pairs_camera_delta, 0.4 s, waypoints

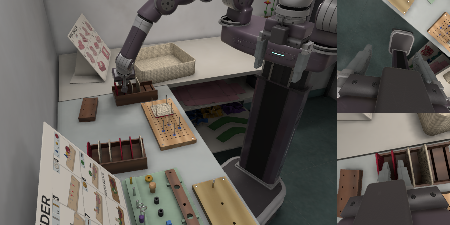R -220 -144 1276, -21 28 94, 95 -18 26, 20. L 273 -109 674, -1 82 58, -68 -42 60, 94. Base. Camera 718, 1 -82 -58

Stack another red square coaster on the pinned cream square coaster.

R: position x=+0 y=+0 z=+0 grip=-20 | L: position x=+0 y=+0 z=+0 rotation rx=+0.1 ry=+0.0 rz=+0.0 | base forward=+0 left=+0 turn_left=+0.0
